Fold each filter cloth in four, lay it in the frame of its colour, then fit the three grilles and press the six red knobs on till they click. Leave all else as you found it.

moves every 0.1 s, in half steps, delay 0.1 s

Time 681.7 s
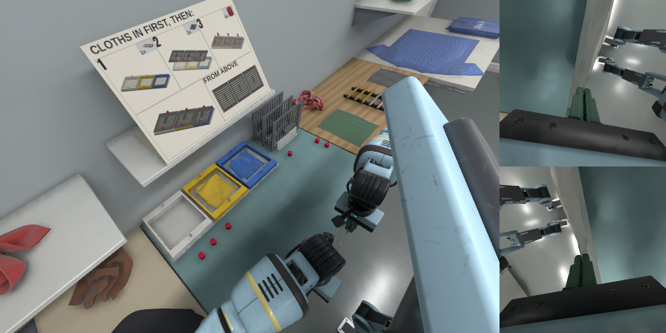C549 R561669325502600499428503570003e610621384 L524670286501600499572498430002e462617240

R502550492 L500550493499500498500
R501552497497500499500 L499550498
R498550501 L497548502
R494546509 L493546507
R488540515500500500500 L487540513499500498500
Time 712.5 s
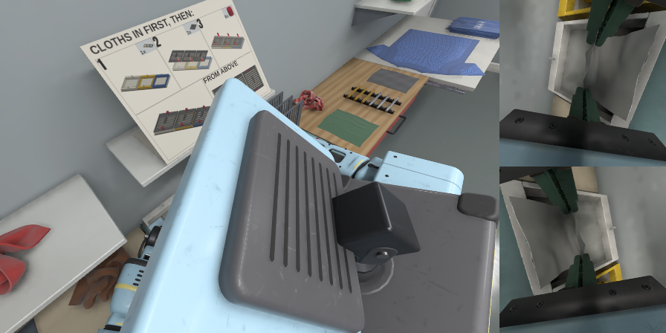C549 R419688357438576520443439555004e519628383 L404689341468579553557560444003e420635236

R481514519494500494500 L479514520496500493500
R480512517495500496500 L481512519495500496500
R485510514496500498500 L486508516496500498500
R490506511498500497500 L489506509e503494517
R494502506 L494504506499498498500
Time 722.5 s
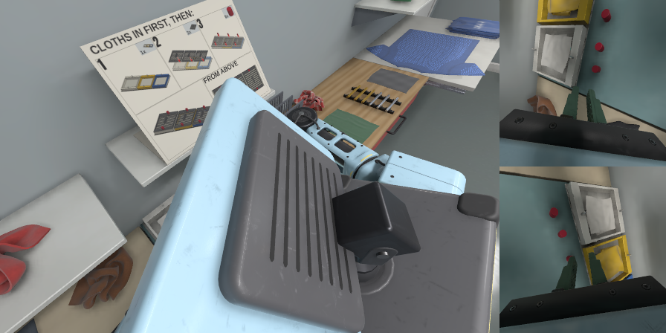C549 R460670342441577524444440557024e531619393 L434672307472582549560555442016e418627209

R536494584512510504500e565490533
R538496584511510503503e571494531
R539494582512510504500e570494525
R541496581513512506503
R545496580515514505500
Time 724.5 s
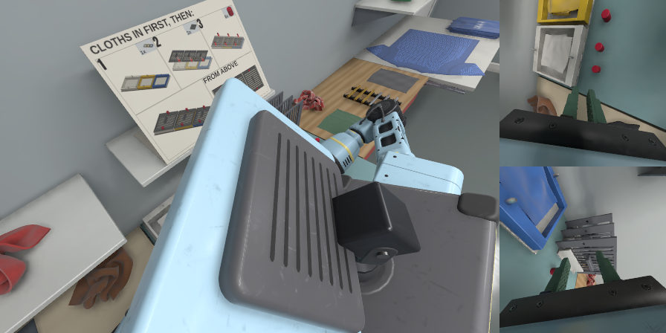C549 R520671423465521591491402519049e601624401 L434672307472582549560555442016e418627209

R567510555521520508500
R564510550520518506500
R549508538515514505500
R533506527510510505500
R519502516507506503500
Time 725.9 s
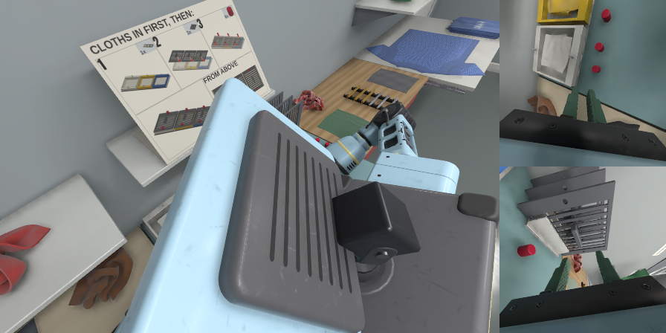C549 R538674438481500598500400500049e608626399 L434672307472582549560555442016e418627209

R490508522503500501500
R489510531504500502500
R486510535503500505500
R487510536503500505494
R487510536502500503500
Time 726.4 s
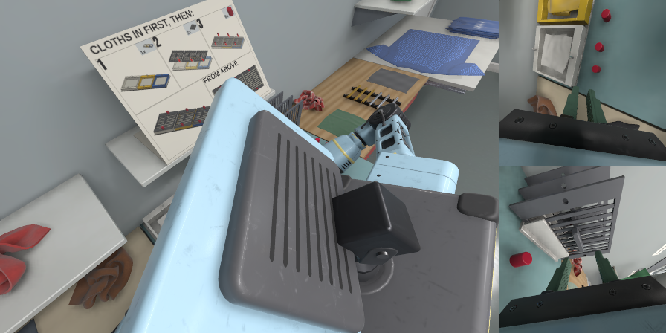C549 R535676445481497598504400497040e603628400 L434672307472582549560555442016e418627209

R488510533501500502500
R490506530501500502500
R493504526501500502500
R494500525
R495500522
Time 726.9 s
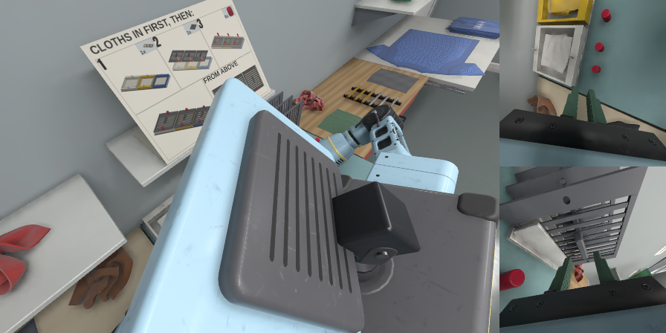C549 R533678454481495598505400496040e600629401 L434672307472582549560555442016e418627209

R497498521
R497498521
R497498521
R496500519
R496500519
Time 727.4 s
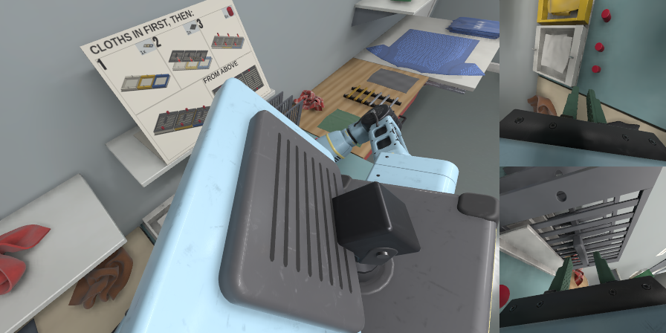C549 R531677460481495598506400496040e599629401 L434672307472582549560555442016e418627209

R496500519
R497500514
R498498508
R499498506
hold
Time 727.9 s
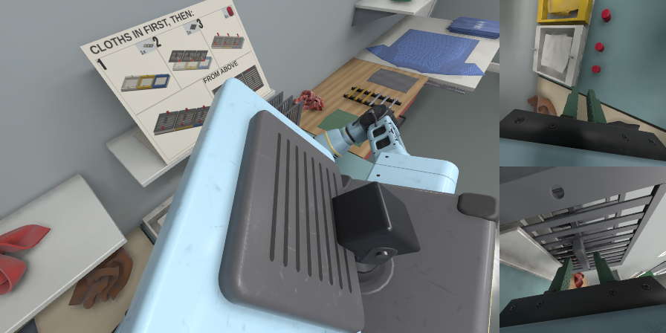C549 R531677464481495598506400496040e598629402 L434672307472582549560555442016e418627209

hold
hold
R500500500500500500460
hold
hold
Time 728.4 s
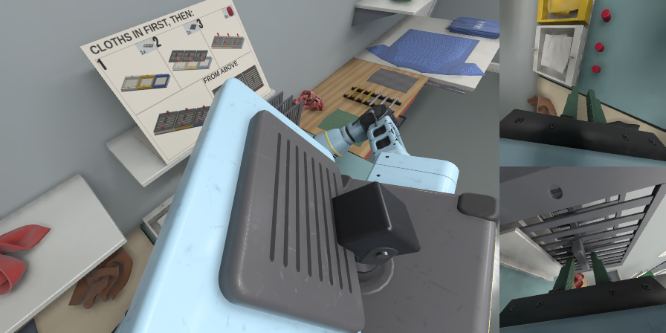C549 R530677464481495598506400496023e598629402 L434672307472582549560555442016e418627209

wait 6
R502500499
R502496499
R502492499
R502482499
R501478497
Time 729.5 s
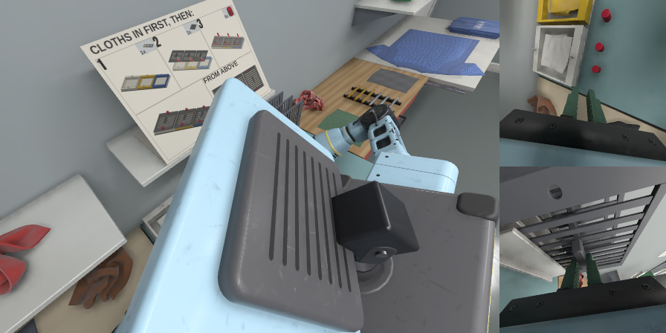C549 R531676464481495598506400496014e598628402 L434672307472582549560555442016e418627209

R501474497
R502474499
R503474501
R502474499
R501472497
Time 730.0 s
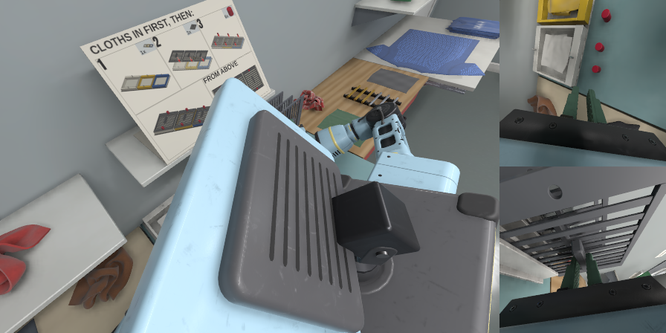C549 R531669464481495598506400496014e603626400 L434672307472582549560555442016e418627209

R502474496
R502476499
R500478500
R500482500
R500488500
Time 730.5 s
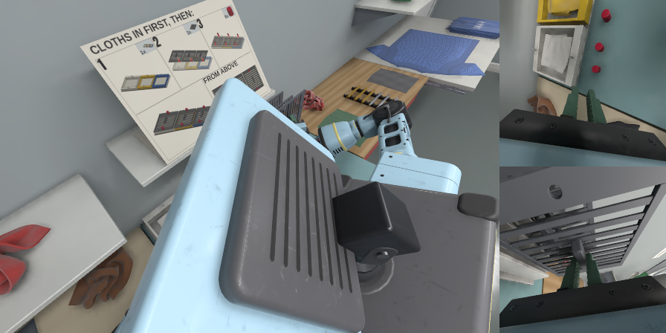C549 R531663463481495598505400496014e606624400 L434672307472582549560555442016e418627209

R500494500
R500496500
hold
hold
hold
L499500498500498500500
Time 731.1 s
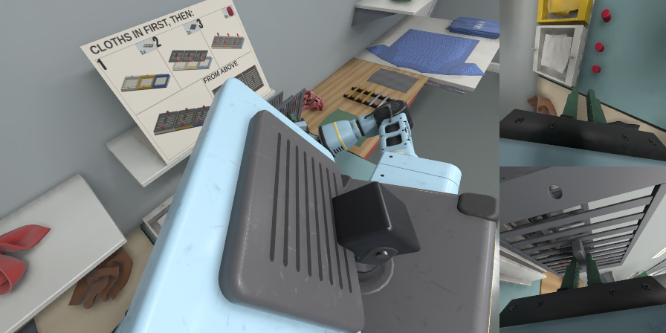C549 R531662463481495598505400496014e606623399 L434672307472582549560555442016e418627209

R501500497 L499500498499498498503
R499498491 L500498493501496494500
R498496485 L500496488505494492510
R497492476 L499496479506490487500
R497492469 L499496475507486481510
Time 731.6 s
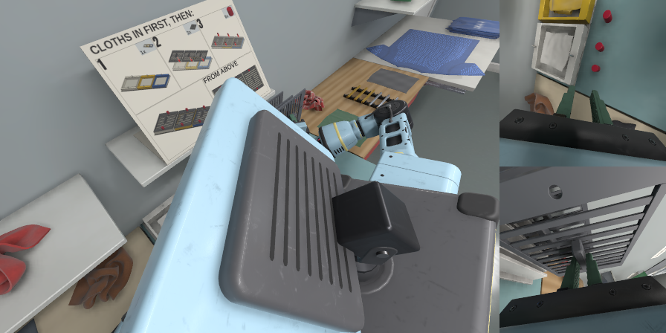C549 R531661461481495598505400496014e607623399 L434672305474583550565553445029e419627207

R495490465 L498492471510482478500
R494490464 L498492471510482478510
R491490463502498499500 L498494471510482478500
R487492461501496494500 L498494471510482478506
R481494458501492487500 L497494476510482478500
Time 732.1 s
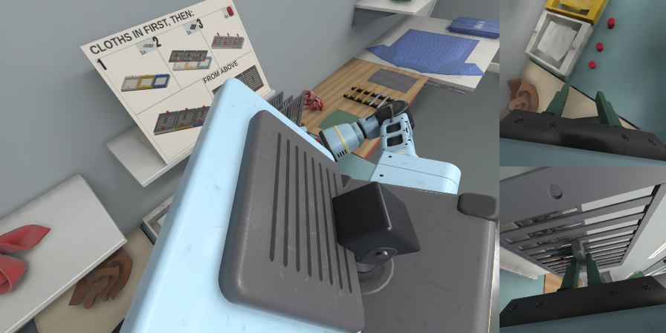C549 R529659450480495598504400496014e607624399 L433670297483583554584540464055e422626192

R474496458501488483500 L496496479510482478506
R468498456502486480500e495496503 L497496480511482476500
R464498454500484477500e495494503 L497494480511482476506
R463498455501482476500e495494503 L496496482510482478500
R465500456501482476500 L495496484510484478506
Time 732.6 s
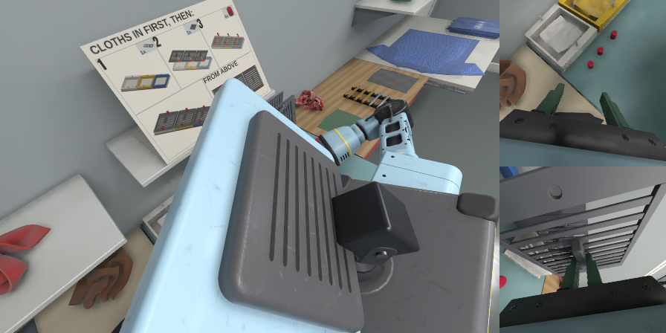C549 R521658439468500595486401495014e607623399 L432668292491580559595525481067e426626183

R465500456501484476500 L497496483510484478500
R463500455500484474500 L497496483510482478506
R463500455500482474500 L498496485508484479500
R465500458501482476500 L496496486507486481500
R467502462501482476500 L496496490506490487500
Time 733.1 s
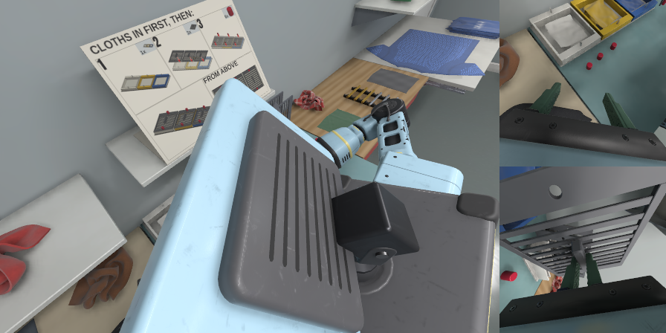C549 R511658427454508588464407490014e604622400 L431667287497576565600506497079e431624175

R468504463501484476500 L499498494505494492500
R468504468501484476500 L501500497502496496500
R468504471500482474500
R469504472500482474500
R469506472501484476500
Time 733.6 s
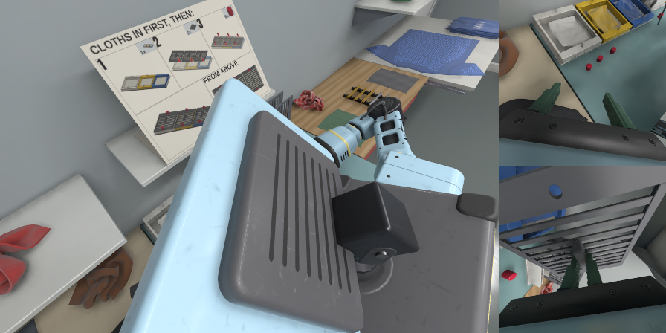C549 R502660417443522579443420480014e600621402 L431667286498574567600500502079e433624172

R469506470501484476500e475486509
R469504470499482475500
R470504471500482474500
R470506471501484476500
R470506471501484476500
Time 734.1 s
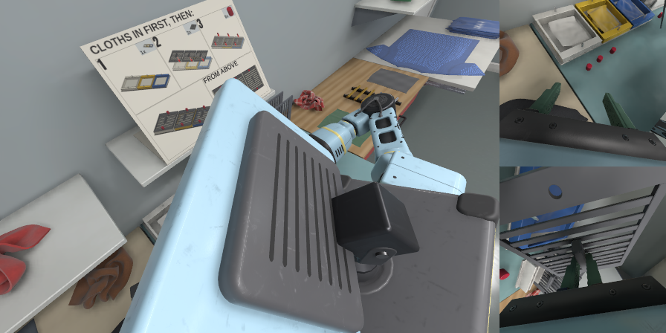C549 R493661409438536570429436469014e593618404 L431667286498574567600500502079e433624172

R470506471500482474500
R470504471500482474500
R470506471501484476500
R468508471500484477500
R464510468499484475500e446474503
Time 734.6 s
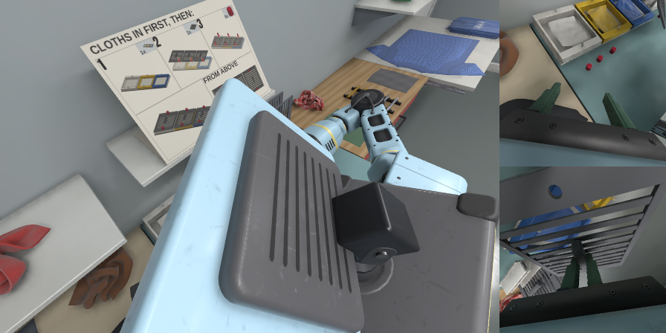C549 R486663402438549561422453458014e586615405 L431667286498574567600500502079e433624172

R458512467501484476500
R453516466501484476500
R450518465500482474500
R449516463500482474500
R449518463501484476500
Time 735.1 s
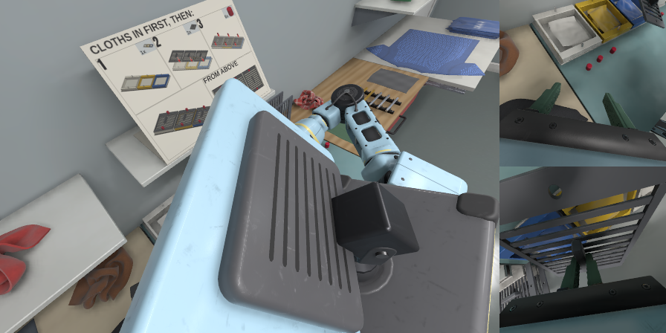C549 R473667393443564551421473445014e568610405 L431667286498574567600500502079e433624172

R449518463501484476500
R449518463501484476500
R450518465500484477500
R453518466500484477500e432484474
R457516468501484478500
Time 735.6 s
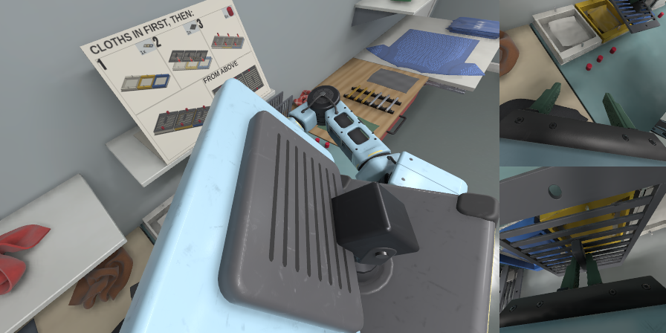C549 R459673383452576544426491434014e548606401 L431667286498574567600500502079e433624172

R465510475501488483500
R478506483501492490500
R488504491500496496500
R493502497501498497500
hold
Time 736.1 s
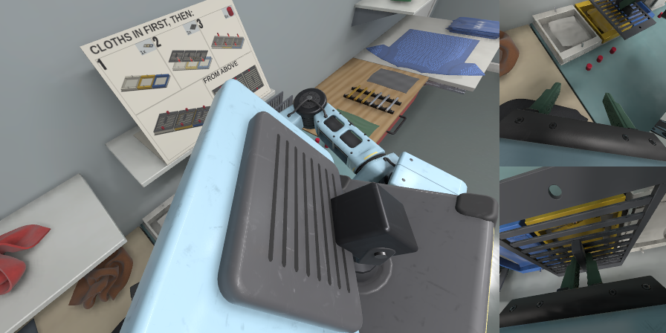C549 R452676378458581540431500428014e536605396 L431667286498574567600500502079e433624172

hold
hold
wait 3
R498498497
R490500492
R483502487
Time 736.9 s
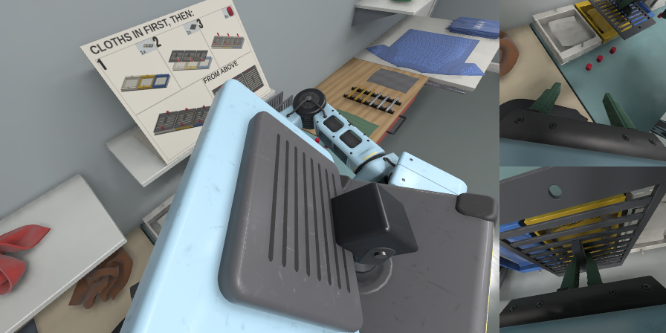C549 R452676378458581541431501427014e536605395 L431667286498574567600500502079e433624172

R471504480
R463504474
R457506468
R453504466
R452504464
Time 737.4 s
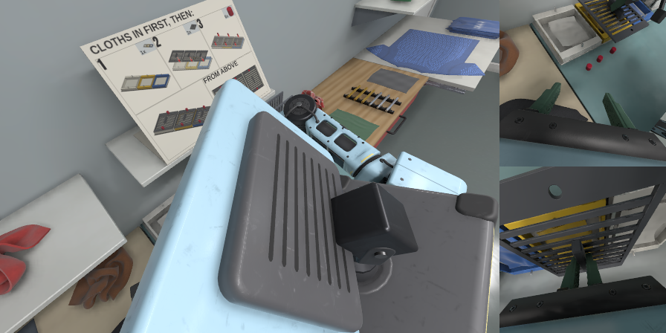C549 R444677372458581541431501427014e527607390 L431667286498574567600500502079e433624172

R453506466e455506462
R453506466e457506461
R453504466498500501500e458508460
R456508466
R455502469
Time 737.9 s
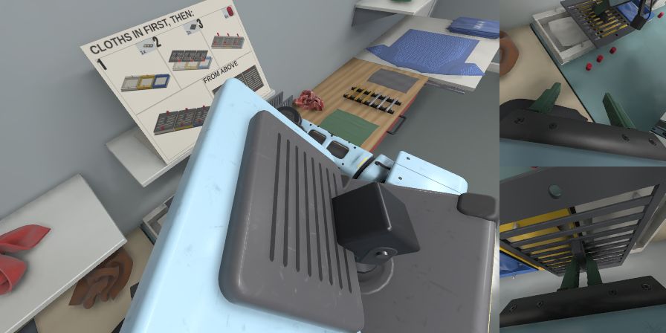C549 R431679362458582540431501428014e515609380 L431667286498574567600500502079e433624172

R460504473
R462504477
R465504482
R467502485
R470502486
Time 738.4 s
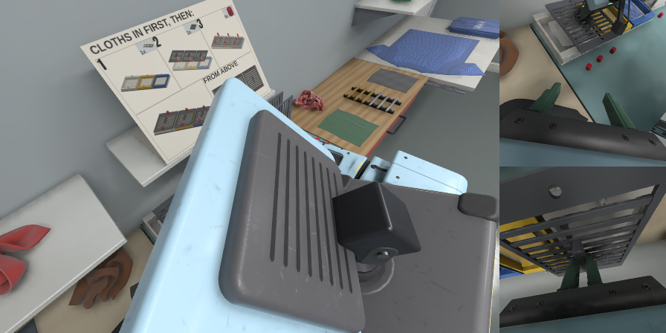C549 R418680355458582540431500428014e505613368 L431667286498574567600500502079e433623172

R470504486
R471502487
R474502488
R480502491
R487502494
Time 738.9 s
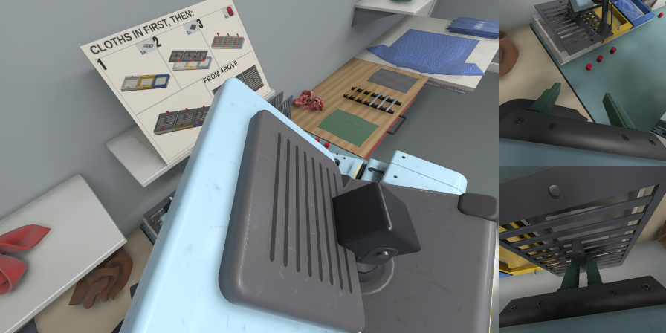C549 R411681352458582540431500428014e501616362 L431667286498574567600500502079e433623172

R492500495
hold
R500498500
hold
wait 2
R498500501
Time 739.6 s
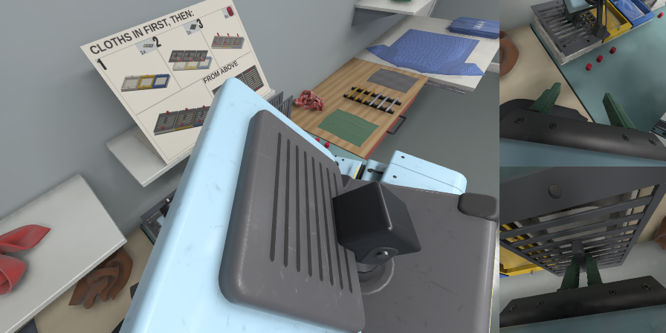C549 R409681351458582540431500428014e500617360 L431667286498574567600500502079e433623172

R497500502
R495502503
R490504506
R486506508
R486506508
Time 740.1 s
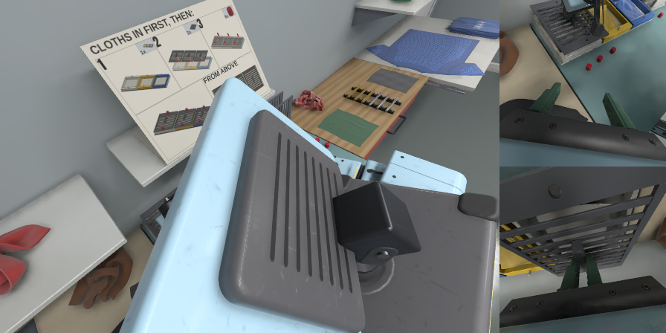C549 R408682352458582540431500428014e500618359 L431667286498574567600500502079e433623172

R487506510503500501500
R491506508
R493508504
R497506502
R498506501
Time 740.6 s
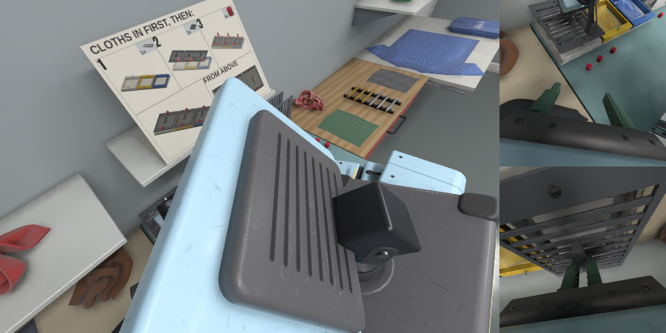C549 R405685354458581541431501428014e499621356 L431667286498574567600500502079e433623172

hold
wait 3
R500500500
R502502499
R502504499
R502504499
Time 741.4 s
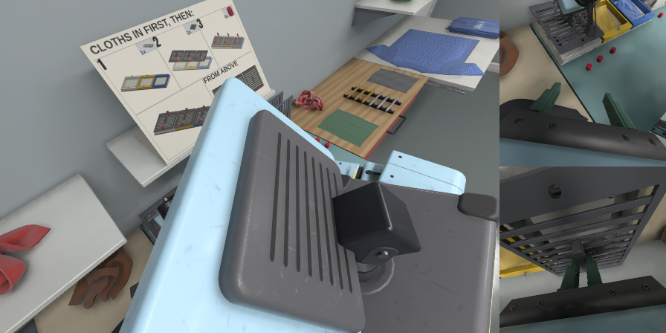C549 R405685354458581541431501428014e499621356 L431667286498574567600500502079e433623172

R500504500497498499500
R500504500
R501504502500500500500
R502504499
R502504499
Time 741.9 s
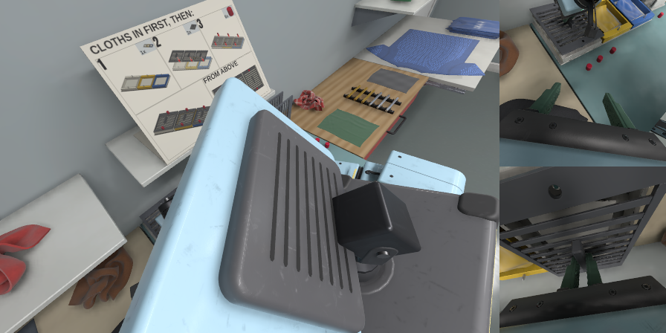C549 R405687354458582540431500427014e499622356 L431667286498574567600500502079e433623172

R500504500
R500504500
R500504500
R500504500
R500504500
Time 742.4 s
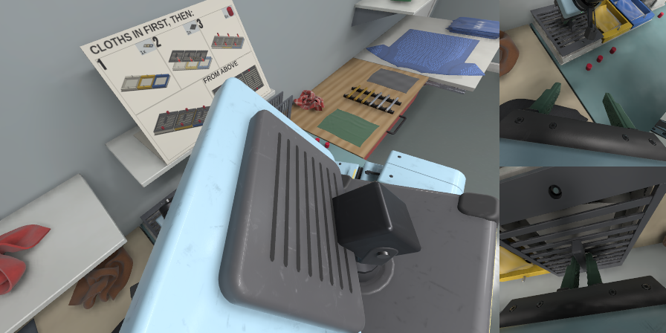C549 R405688354458582540431500427014e499623356 L431667286498574567600500502079e433623172

R500506500
R500506500
R500504500
R500504500
R500504500
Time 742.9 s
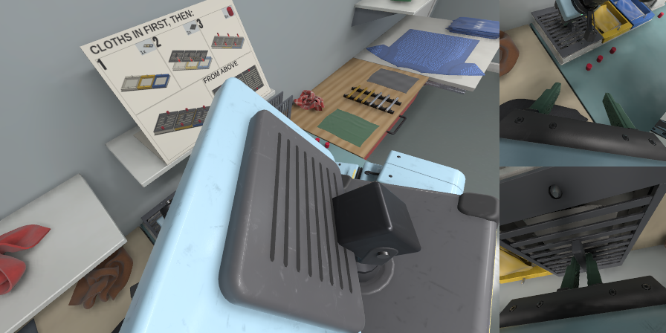C549 R405689354458582540431500427014e499624355 L431667286498574567600500502079e433623172

R500504500
R500504500
R500504500
R500504500
R500504500
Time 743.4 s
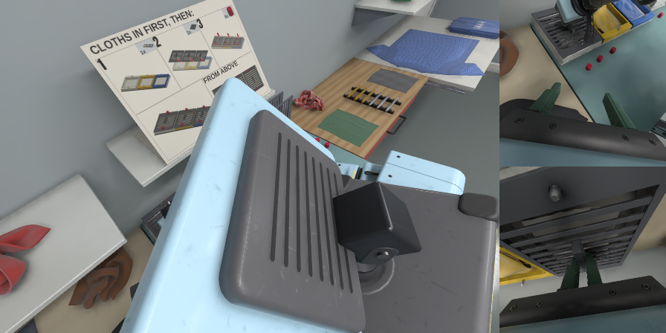C549 R405691354458581540431500427014e499624355 L431667286498574567600500502079e433623172

R500506500
hold
R500500500500500500500
hold
hold
hold
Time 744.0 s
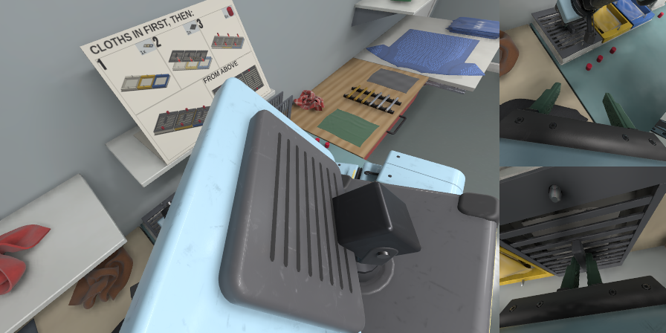C549 R405691354457581540431500427014e499625355 L431667286498574567600500502079e433623172

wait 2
R500500500499500498523
hold
R501502502
hold
R500500500
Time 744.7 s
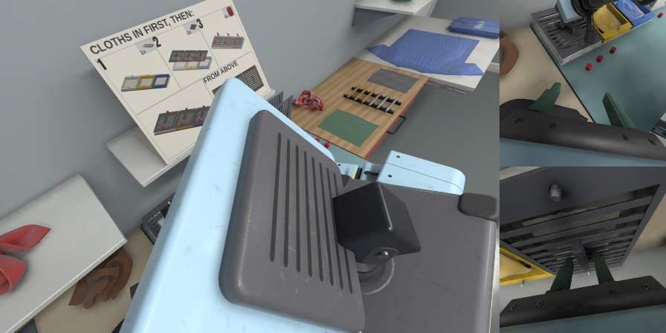C549 R405691354458582540431500427037e499625355 L431667286498574567600500502079e433623172

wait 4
R502498499
R503492498
R503486498500500500503
R506480494
R512476493
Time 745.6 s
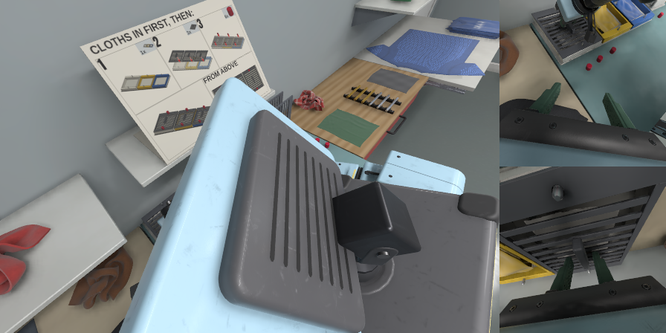C549 R406689354458581540431500427039e499623356 L431667286498574567600500502079e433623172

R520472495
R528470496
R546474498
R559474501500500500504
R569476504
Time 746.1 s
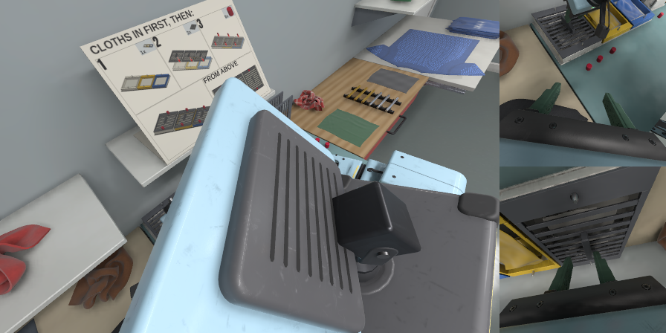C549 R415681352458581540431500427040e504615367 L431667286498574567600500502079e433623172

R574476506500502500505e537466552
R574478508501502502500e540468548
R572482514500504504500e545474550
R570484529499508510500
R569488542500512514500
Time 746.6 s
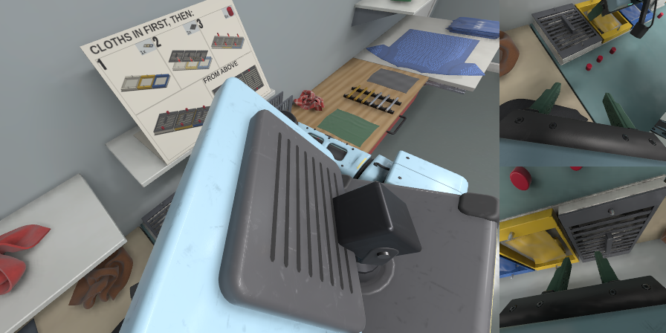C549 R432675354456580541431498428045e514609378 L431667286498574567600500502079e433623172

R565490551498516520500
R563492555499518524503
R565494559500520523500
R566494560500520526500
R563492560500518526500
